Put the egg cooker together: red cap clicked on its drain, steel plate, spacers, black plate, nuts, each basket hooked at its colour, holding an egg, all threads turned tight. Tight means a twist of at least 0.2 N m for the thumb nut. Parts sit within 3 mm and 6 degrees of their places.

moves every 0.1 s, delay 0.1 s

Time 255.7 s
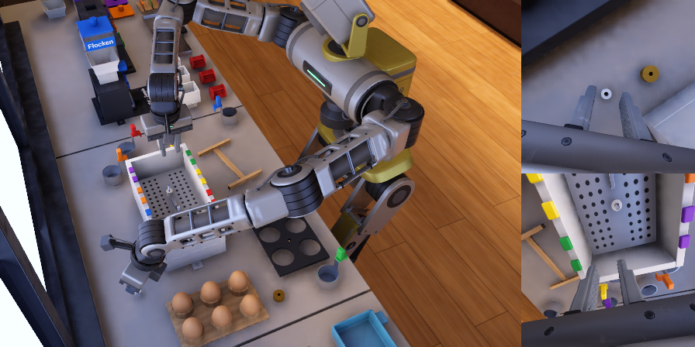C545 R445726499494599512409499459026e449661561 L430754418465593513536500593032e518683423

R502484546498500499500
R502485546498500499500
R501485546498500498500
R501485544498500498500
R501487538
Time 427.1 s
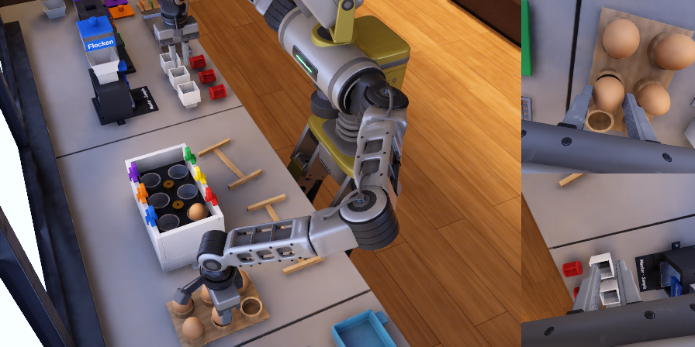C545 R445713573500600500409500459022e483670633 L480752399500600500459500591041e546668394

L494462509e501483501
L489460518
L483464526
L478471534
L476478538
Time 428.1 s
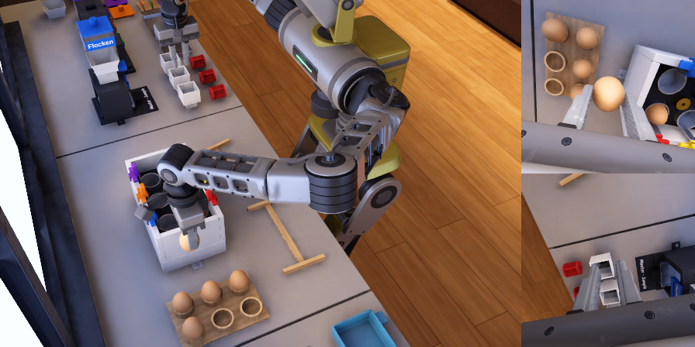C545 R445713573500600500409500459022e483670633 L462723428500600500459500591041e528654403

L476484538
L478488534
L482495528
L488509519
L493522511
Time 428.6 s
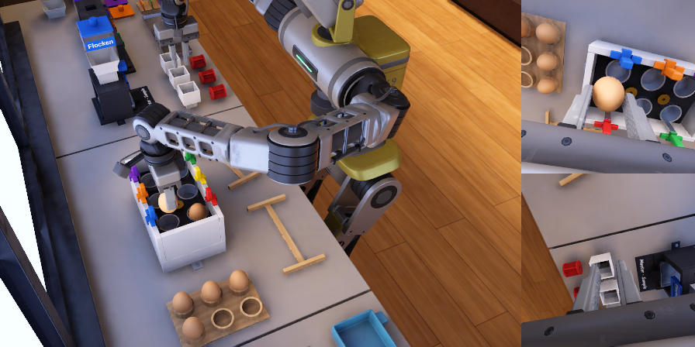C545 R445713573500600500409499459022e483670633 L450716448500600500459500591041e513651415

L497530504
L499530501
L500523500
L500514500
L500506500
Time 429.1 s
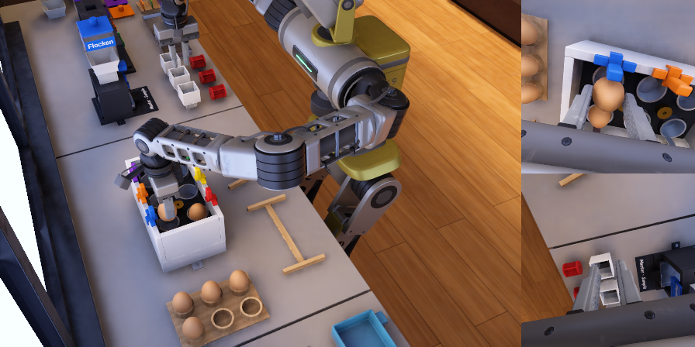C545 R445713573500600500409500459022e483670633 L448729451500600500459500591041e509658417

hold
hold
hold
L499503499
L498506498
L498510499
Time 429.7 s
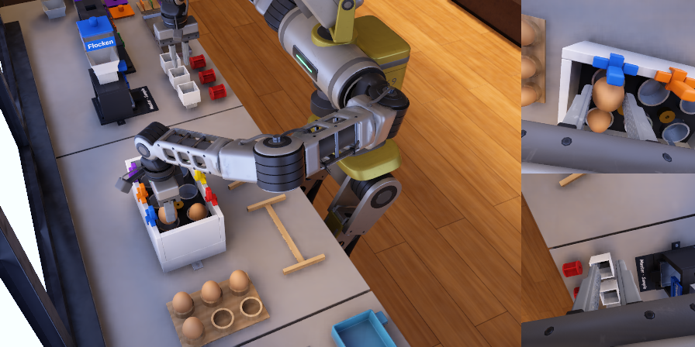C545 R445713573500600500409499459022e483670633 L448731450500600500459500591041e509659417

L499511500
L500511500
L500510499
L500508500
L500506500
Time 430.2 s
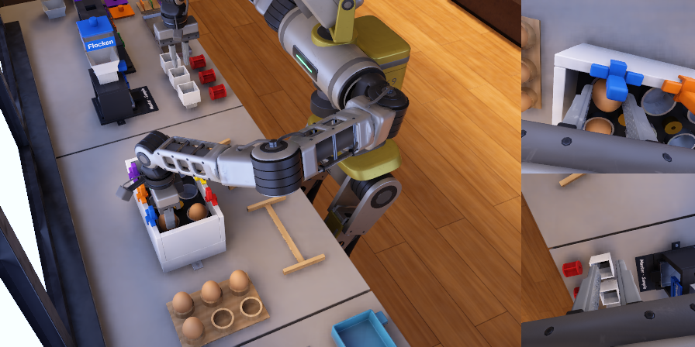C545 R445713573500600500409499459022e483670633 L447737450500600500459500591041e508662417

L500504500
L500502500500500500509
L500501500
hold
hold
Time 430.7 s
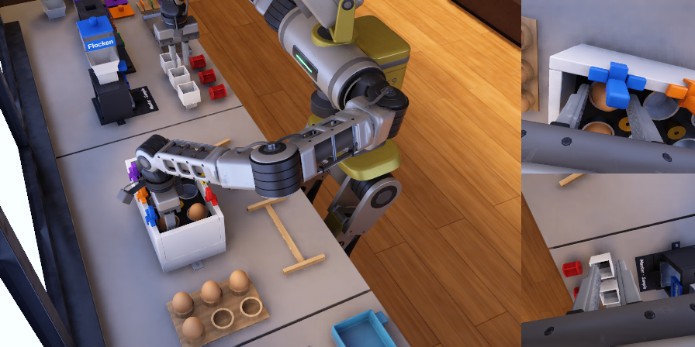C545 R445713573500600500409499459022e483670633 L447739450500600500459500591050e508663417

L500499500
L500492500e502491500
L501482499
L501469497
L502461492
L505465480
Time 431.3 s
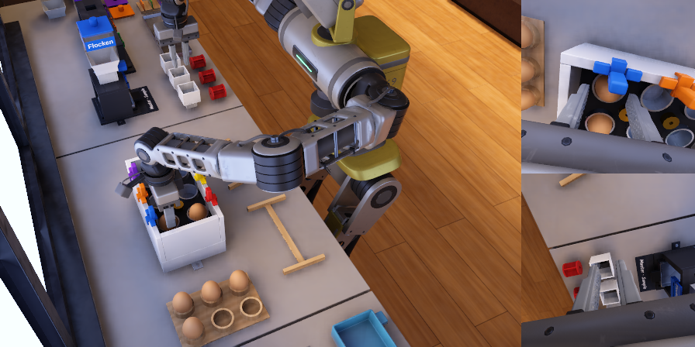C545 R445713573500600500409500459022e483670633 L447732449500600500459500591050e509658417

L508476469500500500503
L510492458
L512505451
L513513448
L512516450
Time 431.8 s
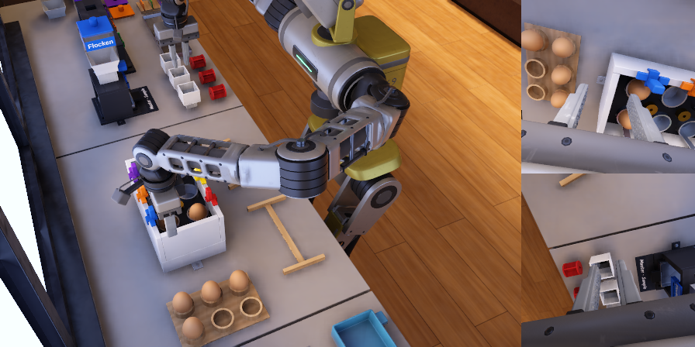C545 R445713573500600500409500459022e483670633 L452722431499600500459500591053e519655408

L511523455
L509530461
L506534473
L503533485
L502525495
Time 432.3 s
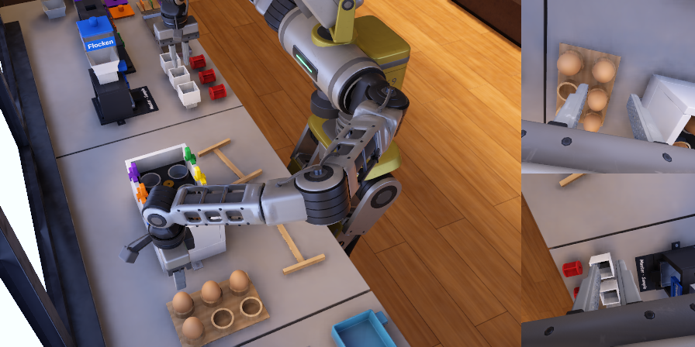C545 R445713573500600500409499459022e483670633 L457736409500600500459500591053e527663402

L501516499
L499507500e496499502
Le499498501
hold
hold
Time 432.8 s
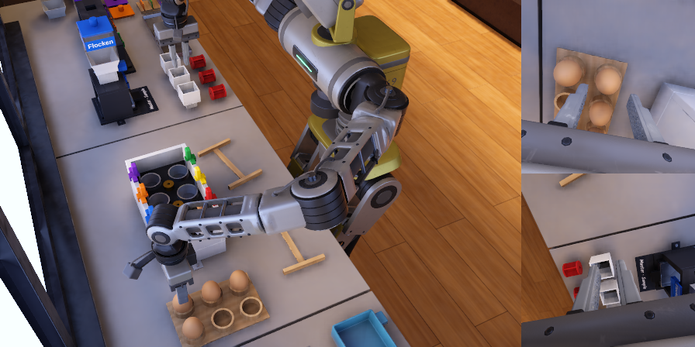C545 R445713573500600500409499459022e483669633 L457743407500600500459500591053e526666402

L501507501
L502514501
L502522501
L500526500
L500522500
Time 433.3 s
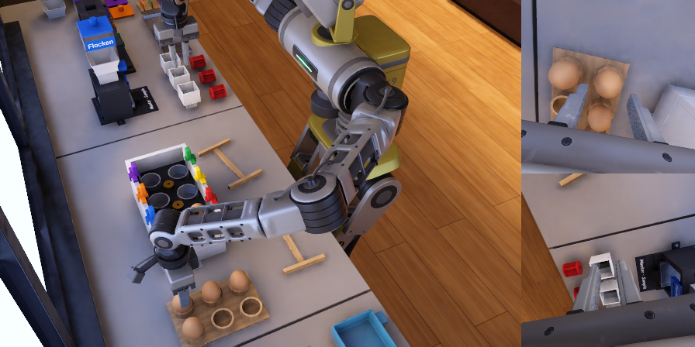C545 R445713573500600500409500459022e483669633 L458749408500600500459500591053e525669402

L500513500
L500506500500500500500
hold
L500500500
L500499500500500500497
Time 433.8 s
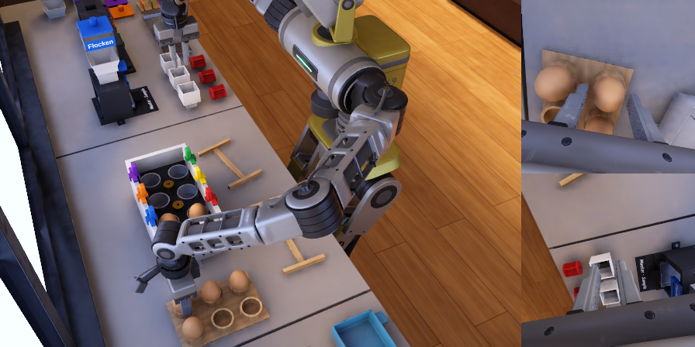C545 R445713573500600500409499459022e483669633 L458756408500600500459500591053e524673403

hold
hold
L500500500500500500497
hold
L500500500500500500497
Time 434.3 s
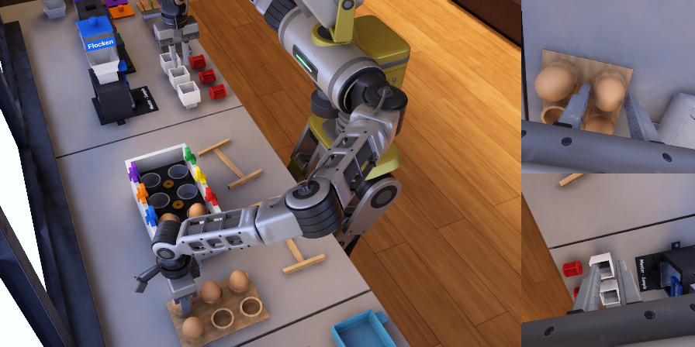C545 R445713573500600500409499459022e483669633 L458756408500600500459500591047e524672403

hold
L500500500500500500497
hold
L500500500500500500497
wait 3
L500498500
L500496500
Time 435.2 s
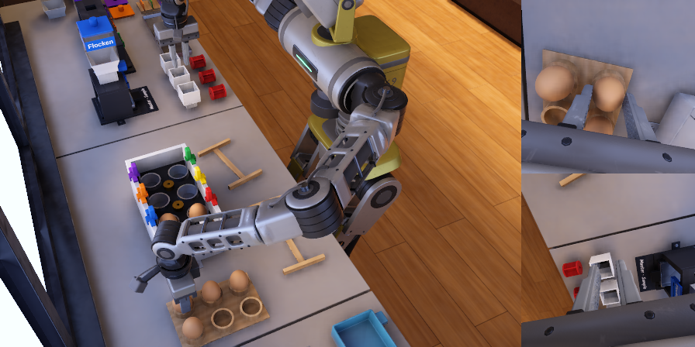C545 R445713573500600500409499459022e483669633 L458756408500600500459500591041e524672403

L500493500
L500489500
L500484501
L499477501
L499464503
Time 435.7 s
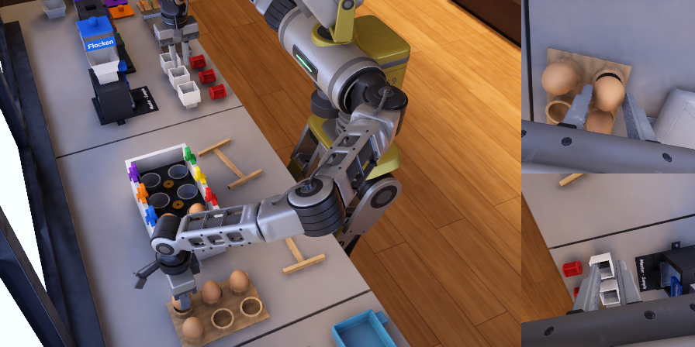C545 R445713573500600500409500459022e483669633 L458751408500600500459500591041e525670402

L498453507e505476499
L496450515e499473503
L493453523
L490459531
L488465538
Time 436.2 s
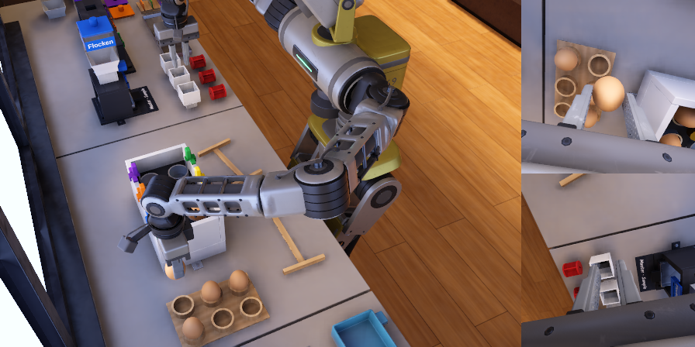C545 R445713573500600500409500459022e483669633 L456728414500600500459500591041e526658403

L487474544
L486481548
L485486550
L484488551
L484490551
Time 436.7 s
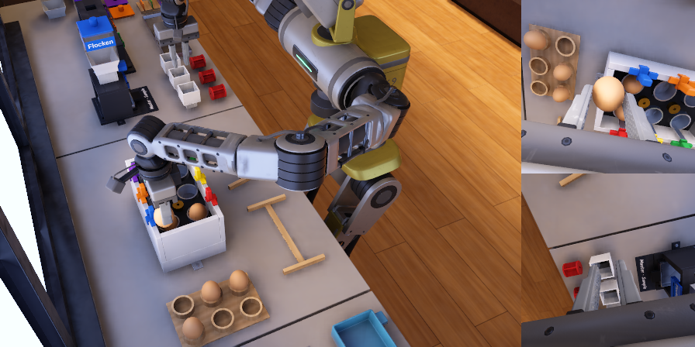C545 R445713573500600500409500459022e483669633 L449714438500600500459500591041e516651412

L485491550
L486496545
L488503538e482499526
L492519526e486506518
L496533515
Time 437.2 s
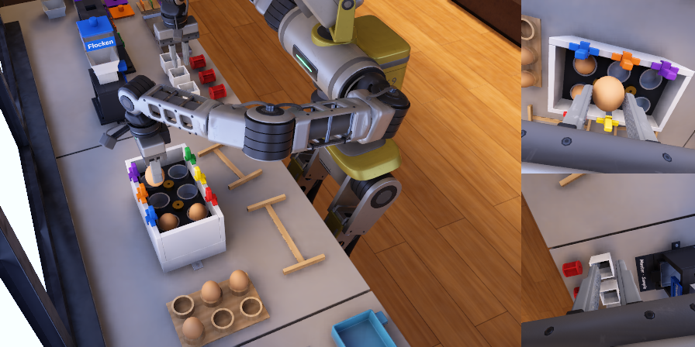C545 R445713573500600500409500459022e483669633 L441711464500600500459500591041e503650427

L499539506
L500536501
L500526500
L500516500
L500507500
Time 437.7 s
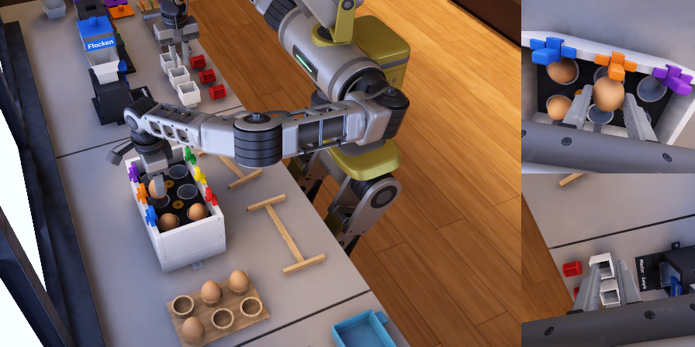C545 R445713573500600500409499459022e483669633 L440729468500600500459500591041e499658430

hold
hold
L499503499
L497507499
L498511499
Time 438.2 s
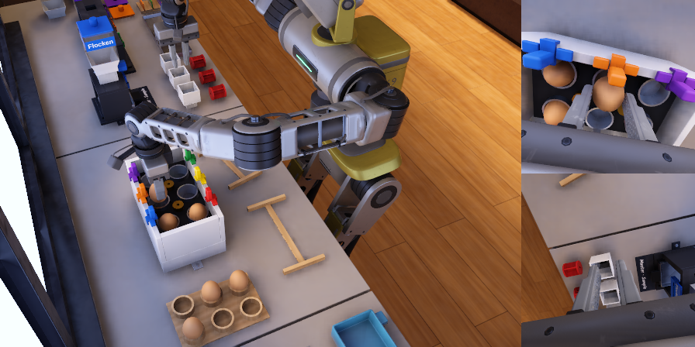C545 R445713573500600500409499459022e483669633 L440732467500600500459500591041e499659430

L500512500
L500511500
L500510500
L500509500
L500506500
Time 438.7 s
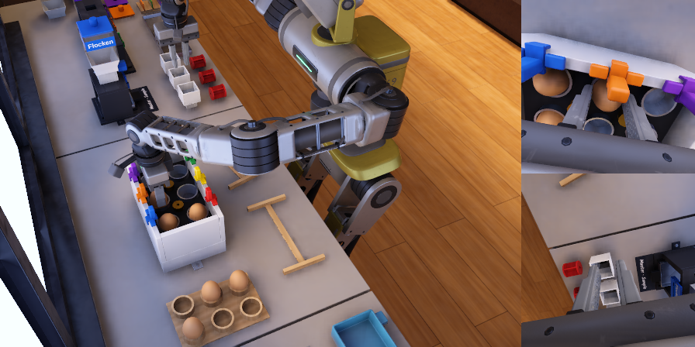C545 R445713573500600500409500459022e483669633 L440738467500600500459500591041e498663430

L500503500
L500502500500500500509
hold
hold
hold
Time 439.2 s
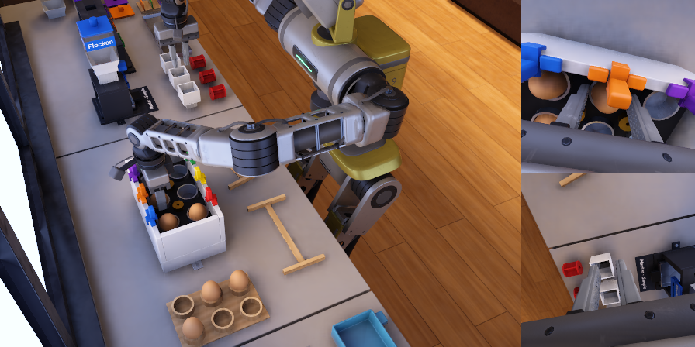C545 R445713573500600500409499459022e483669633 L439739467500600500459500591050e498664431

L500499500
L500493500
L500486499
L502478497
L505473493
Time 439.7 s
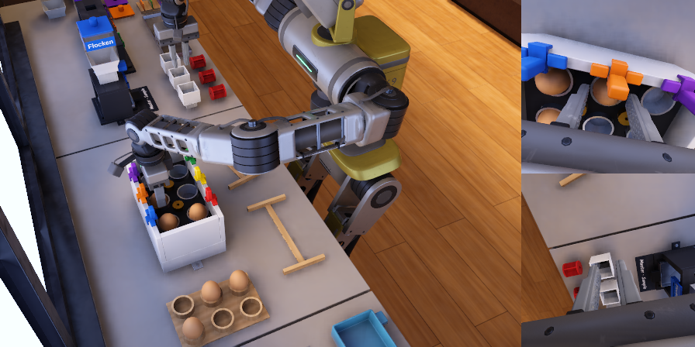C545 R445713573500600500409500459022e483669633 L440735467500600500459500591050e498662430

L510478484
L517489473
L523497464
L526500460500500500503
L527501459e530496470
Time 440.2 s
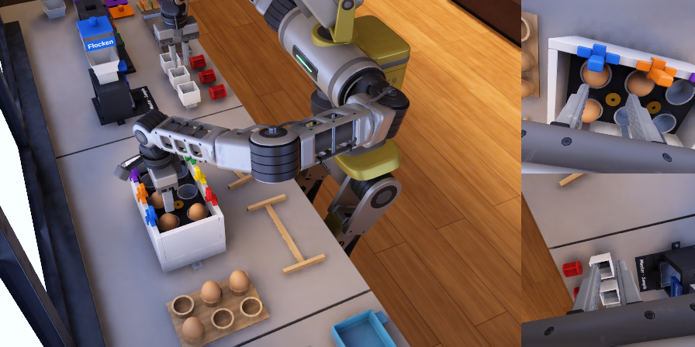C545 R445713573500600500409500459022e483669633 L448727454500600500459500591051e507656420

L526502458e531496473
L526502458
L527502458
L527503458
L526505459500500500503
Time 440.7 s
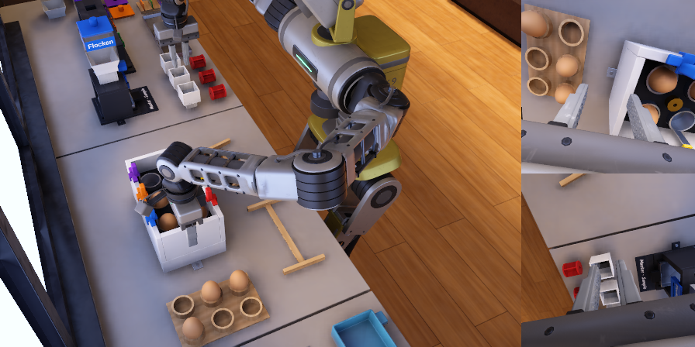C545 R445713573500600499409499459022e483669633 L463728431500600500459499591053e525655404

L523513464
L519522470
L512528480
L506528490
L502522497
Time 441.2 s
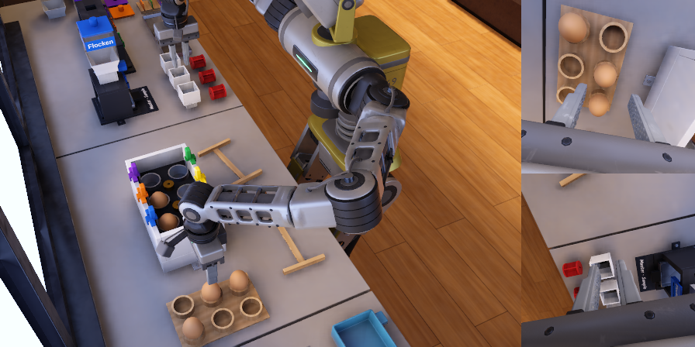C545 R445713573500600500409499459022e483669633 L472739415499600501459499591056e539661397

L501513499e497501501
L500506500e498498501
hold
hold
hold
L501506501
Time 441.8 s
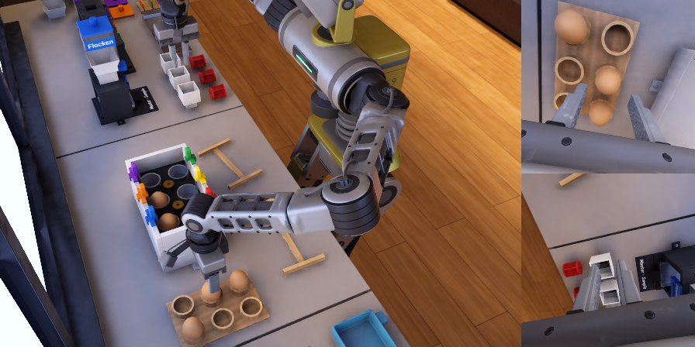C545 R445713573500600500409500459022e483670633 L473744414499600500459499591056e538663397

L501514501500500499500
L501522501
L500525500
L500521500
L500513500
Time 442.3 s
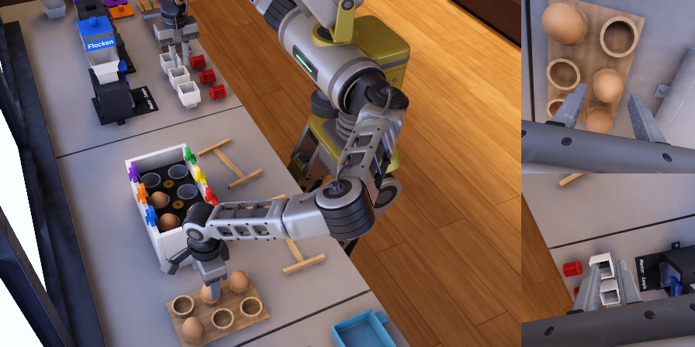C545 R445713573500600500409499459022e483670633 L473752415500600500459500591056e536666397

L500506500
hold
hold
L500499500500500500497
hold
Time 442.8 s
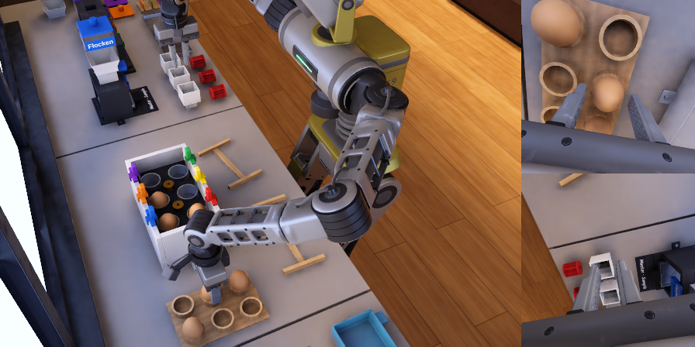C545 R445713573500600500409499459022e483669633 L473756415500600500459500591056e535668397

L500500500500500500497
hold
L500500500500500500497
hold
L500500500500500500497
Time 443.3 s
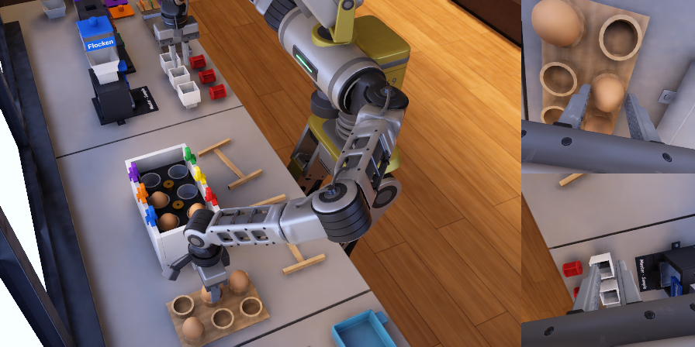C545 R445713573500600500409500459022e483670633 L473756415500600500459500591047e535668397

hold
L500500500500500500497
hold
L500500500500500500497
hold
hold
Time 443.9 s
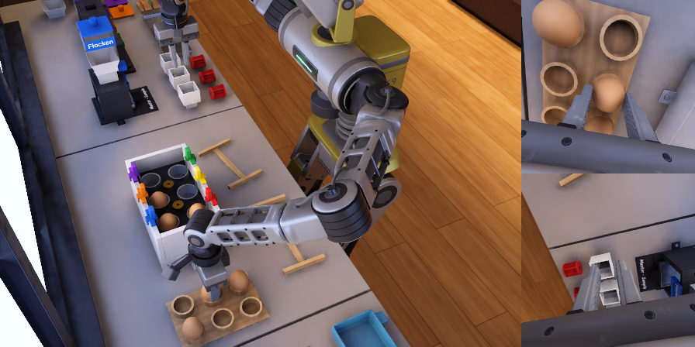C545 R445713573500600500409500459022e483670633 L473756415500600500459500591041e535668397

L500499500
L500497500
L500494500
L500491500
L500487500
L500480500
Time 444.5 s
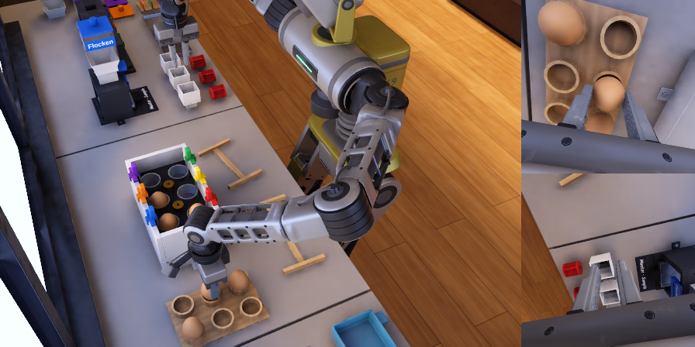C545 R445713573500600500409500459022e483670633 L473753415500600500459500591041e536667397

L499469502
L498459506
L496454512e502479502
L494455519e496478505
L491461529e489480508
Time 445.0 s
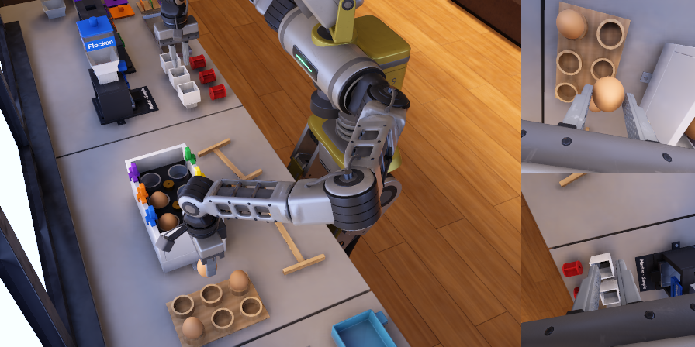C545 R445713573500600500409499459022e483669633 L472733418500600500459500591041e538659397

L489468536
L487477542
L486485546
L485492548
L485497549
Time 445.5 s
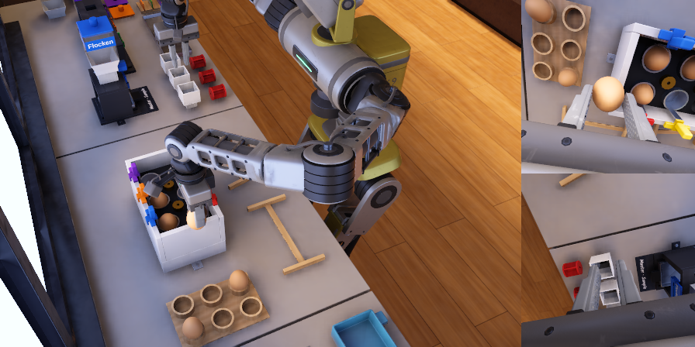C545 R445713573500600500409500459022e483669633 L465719440500600500459500591041e528651403

L485499549
L485499549e470495527
L486499546e472494529
L488500542
L490505532
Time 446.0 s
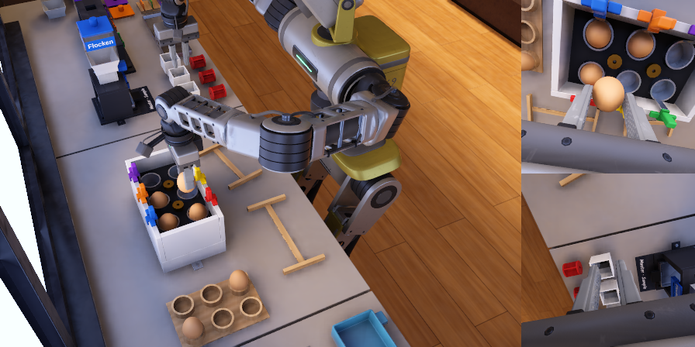C545 R445713573500600500409500459022e483669633 L458719466501600500459500591041e511648418

L493512522
L496521511
L499526503
L500522500
L500514499
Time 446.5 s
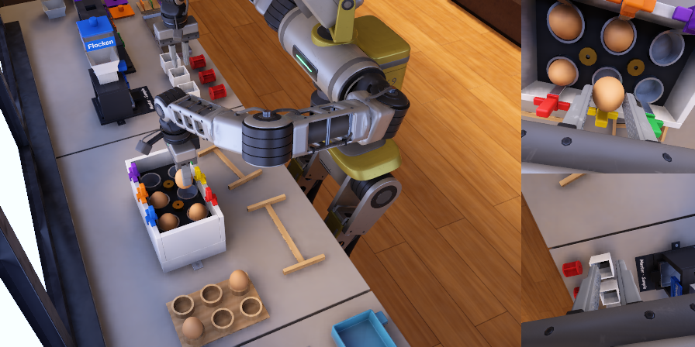C545 R445713573500600500409499459022e483669633 L455728475501600500459500591041e504653425

L500507500
hold
hold
hold
L502503500
L503507500
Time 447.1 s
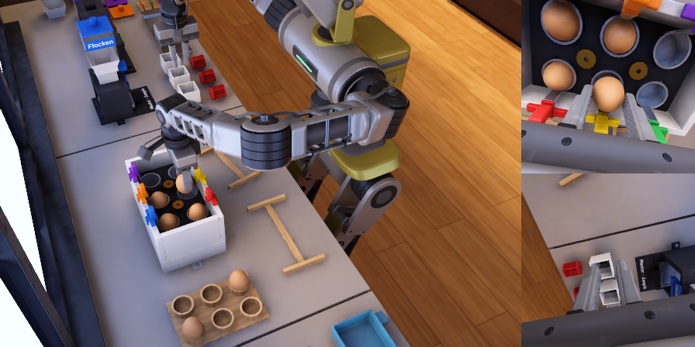C545 R445713573500600500409499459022e483669633 L455731475500600500459500591041e503655425

L502510500
L501511500
L500511500
L500510500
L500508500
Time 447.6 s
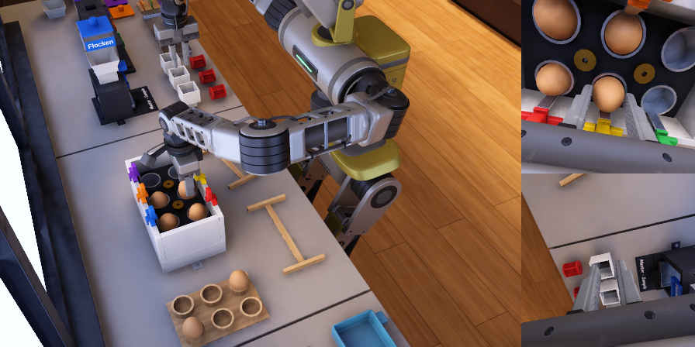C545 R445713573500600500409500459022e483669633 L456737475500600500459500591041e503657425

L500506500
L500504500
L500503500500500500509
hold
hold
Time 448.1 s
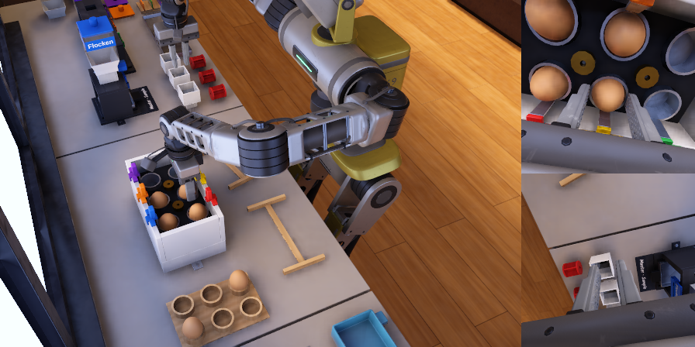C545 R445713573500600500409499459022e483669633 L456739475500600500459500591050e502659425

hold
L500498500
L500492500
L500483500
L502470498
L505459493
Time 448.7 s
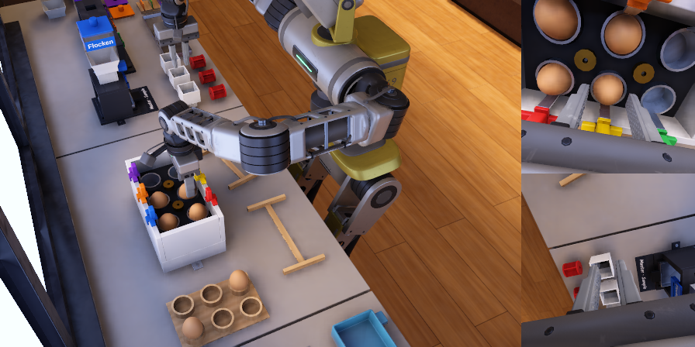C545 R445713573500600500409500459022e483669633 L456734474500600500459500591050e503657425

L511460482
L518468472
L523482463500500500500e532487472
L526493458500500500503
L528499455
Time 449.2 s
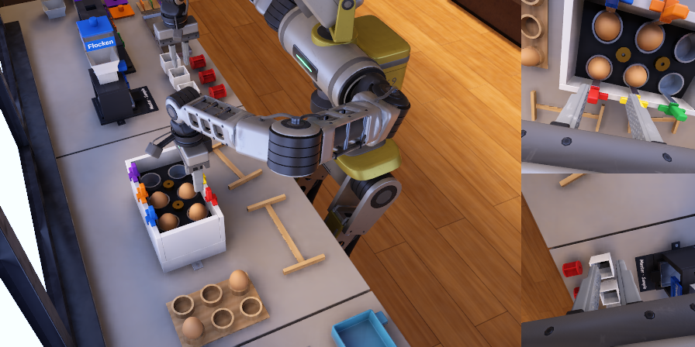C545 R445713573500600499409499459022e483669633 L465718460500600500459500591050e515647414

L528501454
L528502455499500500500
L528505455
L526511457
L524520460500500500503
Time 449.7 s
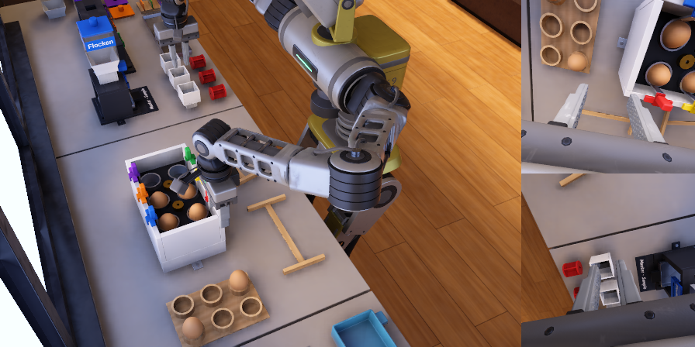C545 R445713573500600499409500459022e483669633 L480719436499600500459500591053e538650399

L520532467e528515490
L515540475
L509540485
L504535493
L501525497
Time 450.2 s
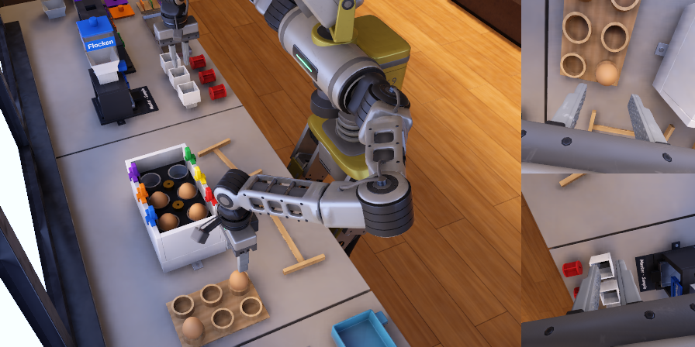C545 R445713573500600500409499459022e483669633 L488738422499600500459500591056e551659394

L500515499
L500507500
hold
hold
hold
L500506502
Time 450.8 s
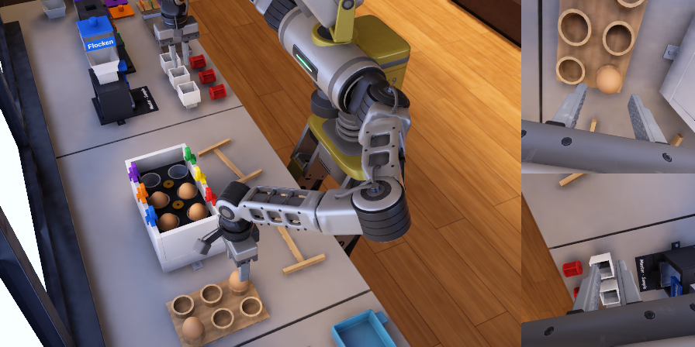C545 R445713573500600500409499459022e483669633 L489744421499600500459500591056e550662393

L500514503500500499500
L500522502
L500526500
L501521500
L500513500e495502501
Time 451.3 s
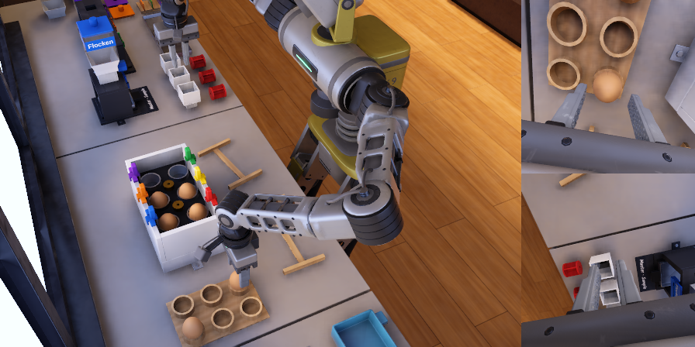C545 R445713573500600500409500459022e483669633 L489752422500600500459500591056e547666394

L500506500
hold
hold
L500500500500500500497
hold
